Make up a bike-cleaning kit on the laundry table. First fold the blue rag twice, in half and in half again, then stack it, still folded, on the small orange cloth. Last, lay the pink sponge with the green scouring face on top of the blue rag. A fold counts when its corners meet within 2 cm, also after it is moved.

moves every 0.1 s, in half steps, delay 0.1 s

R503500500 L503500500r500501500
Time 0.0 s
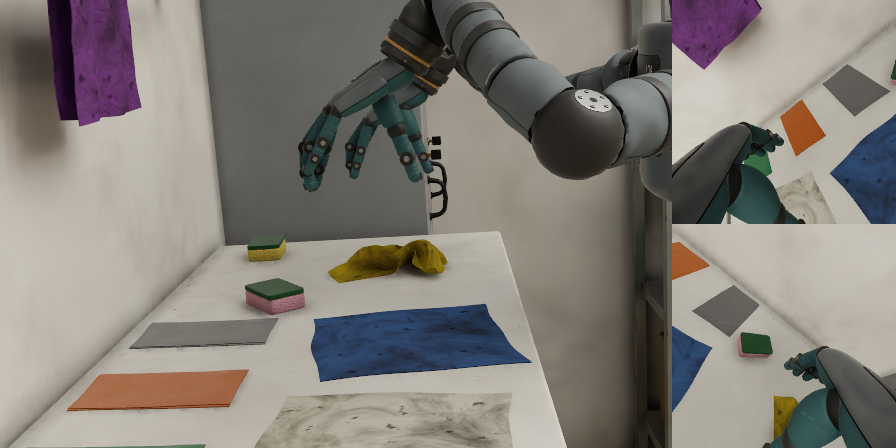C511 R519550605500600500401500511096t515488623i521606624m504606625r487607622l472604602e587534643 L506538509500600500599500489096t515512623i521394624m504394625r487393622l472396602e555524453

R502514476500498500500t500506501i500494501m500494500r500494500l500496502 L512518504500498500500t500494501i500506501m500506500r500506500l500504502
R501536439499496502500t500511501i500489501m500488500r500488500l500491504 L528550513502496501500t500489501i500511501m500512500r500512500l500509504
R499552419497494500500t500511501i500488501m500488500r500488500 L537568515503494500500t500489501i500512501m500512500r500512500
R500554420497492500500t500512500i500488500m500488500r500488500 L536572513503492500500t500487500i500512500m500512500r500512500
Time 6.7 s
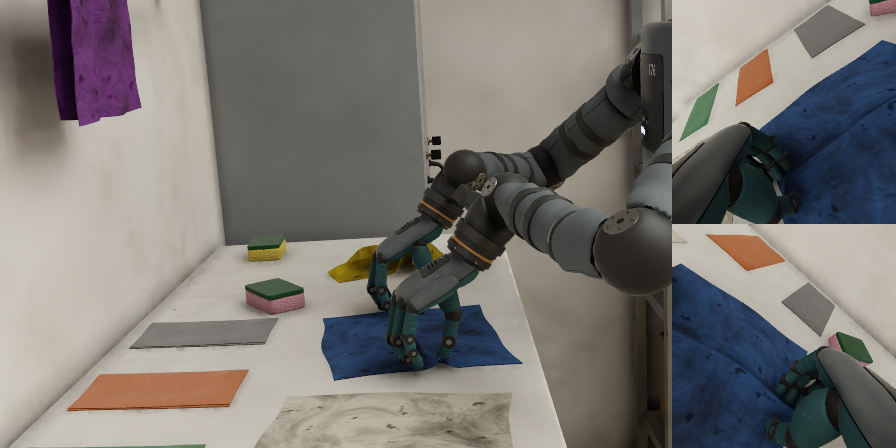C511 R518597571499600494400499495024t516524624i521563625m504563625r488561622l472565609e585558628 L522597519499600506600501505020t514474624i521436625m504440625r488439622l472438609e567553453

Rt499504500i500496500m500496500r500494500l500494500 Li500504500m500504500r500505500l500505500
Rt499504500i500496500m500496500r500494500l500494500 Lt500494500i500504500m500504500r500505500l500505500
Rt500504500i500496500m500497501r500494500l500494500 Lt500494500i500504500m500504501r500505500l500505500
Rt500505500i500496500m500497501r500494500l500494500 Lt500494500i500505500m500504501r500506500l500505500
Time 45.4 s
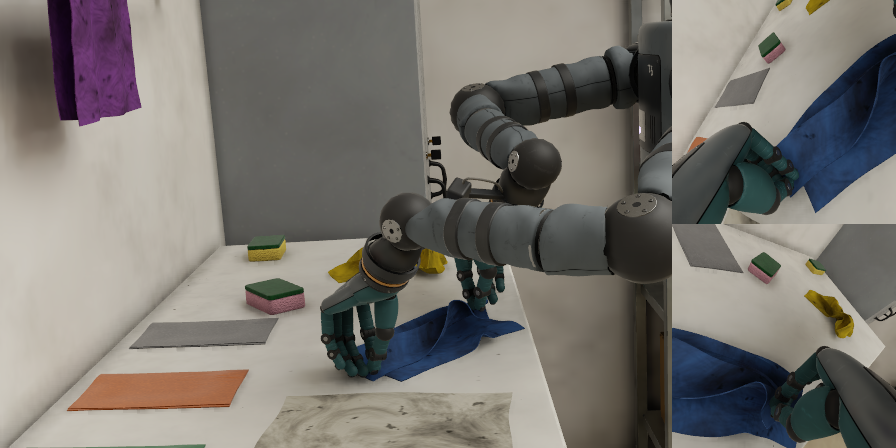C511 R542588544496600500454499589000t516539623i521546624m508550625r487547622l473549609e553528585 L504597512499600501557501418000t514456622i523449626m503450626r487449622l472448610e568548449

Lt503478490i497517493m501510496
L503500500t506464479i496524487m502513493
Lt507462477i498526486m502513493
hold
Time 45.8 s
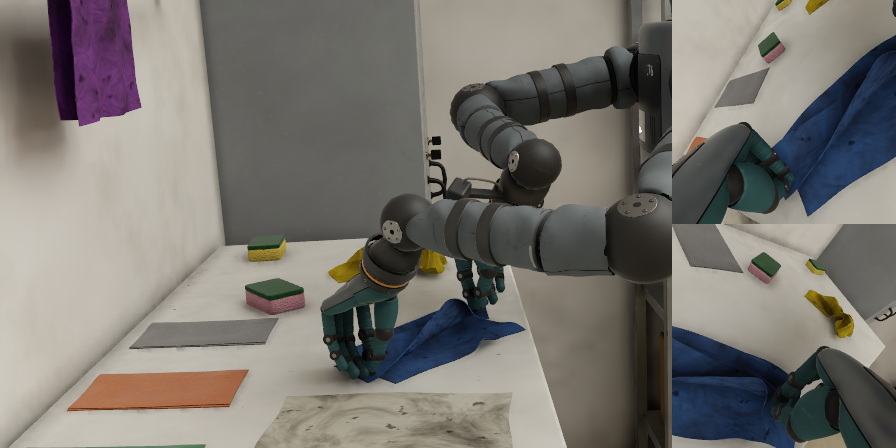C511 R542588544496600500454499589000t516539623i521546624m508550625r487547622l473549609e553528585 L504597512499600501557501418000t512453622i519450625m503452626r487453622l473451610e568548449

L504500501499498502500i499526486
L511500493t508464477i497526486m502514492
L520500485500500500500
L521500481t508464477
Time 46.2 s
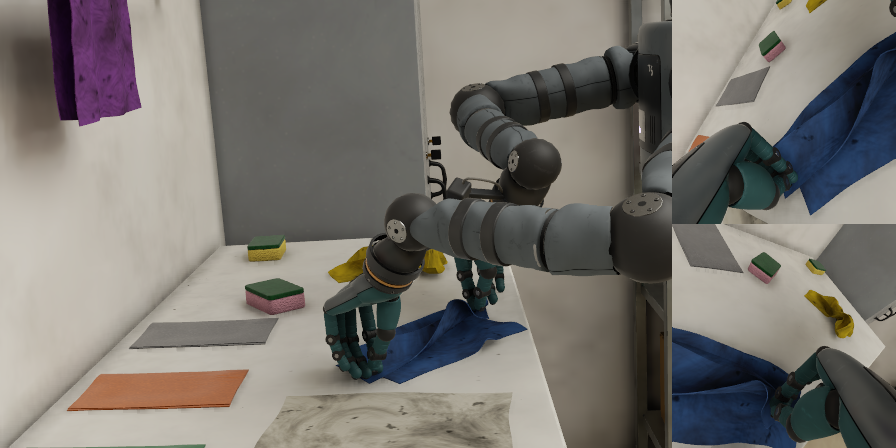C511 R542588544496600500454499589000t516539623i521546624m508550625r487547622l473549609e553528585 L506597510499600501558501418000t513451622i522452625m503451626r487453622l473451610e570547446

L521500481m503514492
L519500482
L519500482
L519502482
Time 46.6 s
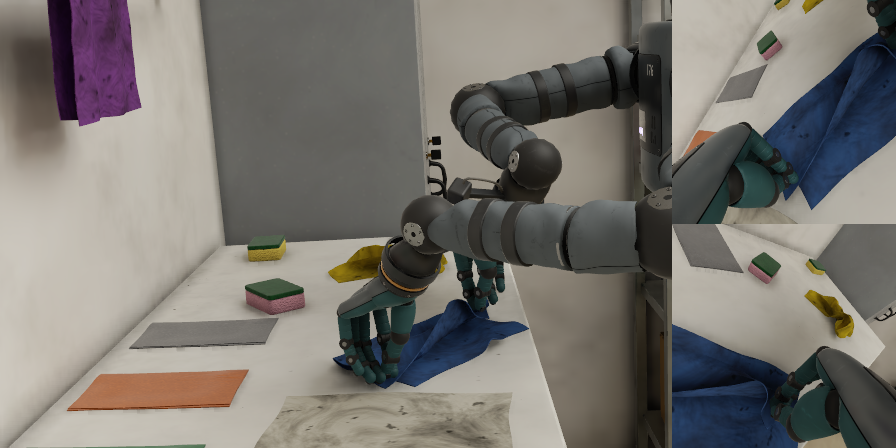C511 R542588544496600500454499589000t516539623i521546624m508550625r487547622l473549609e553528585 L510597506499600501558502418000t513449621i522452625m503451626r487453622l473451610e574546442

L518502484
L513502490
hold
hold
